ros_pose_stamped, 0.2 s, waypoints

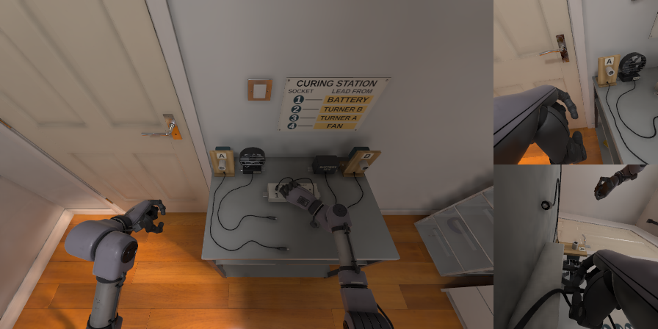R 649 -180 869, 92 15 -37, -1 93 36, 0, tips 13 35 108, 22 55 109, 5 45 62, -12 43 56, -28 40 51. L 455 276 979, 3 -41 -91, -96 -27 9, 11, tips 16 -28 108, 22 -64 109, 5 -44 74, -11 -40 66, -27 -38 60. Base. Head 0 54. Camera 233 0 1603, 58 0 -81, 0 -100 0
right_pose: {position: {x: 0.6490, y: -0.1801, z: 0.8691}, orientation: {x: 0.098, y: 0.821, z: 0.156, w: 0.541}}
right_gripper: {position: 0.0000}
right_thumb: {thumb_x: 0.0134, thumb_y: 0.0355, thumb_z: 0.1078}
right_index: {index_x: 0.0216, index_y: 0.0555, index_z: 0.1092}
right_middle: {middle_x: 0.0050, middle_y: 0.0448, middle_z: 0.0623}
right_ring: {ring_x: -0.0118, ring_y: 0.0427, ring_z: 0.0555}
right_little: {little_x: -0.0278, little_y: 0.0403, little_z: 0.0507}
left_pose: {position: {x: 0.4550, y: 0.2756, z: 0.9793}, orientation: {x: 0.784, y: -0.585, z: 0.136, w: 0.158}}
left_gripper: {position: 0.0111}
left_thumb: {thumb_x: 0.0156, thumb_y: -0.0279, thumb_z: 0.1082}
left_index: {index_x: 0.0225, index_y: -0.0644, index_z: 0.1091}
left_middle: {middle_x: 0.0050, middle_y: -0.0436, middle_z: 0.0742}
left_ring: {ring_x: -0.0113, ring_y: -0.0399, ring_z: 0.0662}
left_little: {little_x: -0.0270, little_y: -0.0376, little_z: 0.0596}
base: {forward: 0.0000, left: 0.0000, turn_left: 0.000}
head: {pan: 0.002, tilt: 0.949}

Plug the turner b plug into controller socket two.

right_pose: {position: {x: 0.6481, y: -0.1811, z: 0.8664}, orientation: {x: 0.098, y: 0.821, z: 0.155, w: 0.540}}
right_thumb: {thumb_x: 0.0184, thumb_y: 0.0515, thumb_z: 0.0998}
right_index: {index_x: 0.0206, index_y: 0.0395, index_z: 0.0992}
right_ring: {ring_x: -0.0116, ring_y: 0.0423, ring_z: 0.0558}
right_little: {little_x: -0.0274, little_y: 0.0397, little_z: 0.0509}
left_pose: {position: {x: 0.4547, y: 0.2754, z: 0.9793}, orientation: {x: 0.784, y: -0.585, z: 0.136, w: 0.158}}
left_gripper: {position: 0.0110}
left_thumb: {thumb_x: 0.0155, thumb_y: -0.0283, thumb_z: 0.1075}
left_index: {index_x: 0.0224, index_y: -0.0646, index_z: 0.1091}
left_middle: {middle_x: 0.0050, middle_y: -0.0433, middle_z: 0.0749}
left_ring: {ring_x: -0.0112, ring_y: -0.0397, ring_z: 0.0662}
left_little: {little_x: -0.0267, little_y: -0.0374, little_z: 0.0599}
base: {forward: 0.0000, left: 0.0001, turn_left: 0.000}
head: {pan: -0.001, tilt: 0.949}
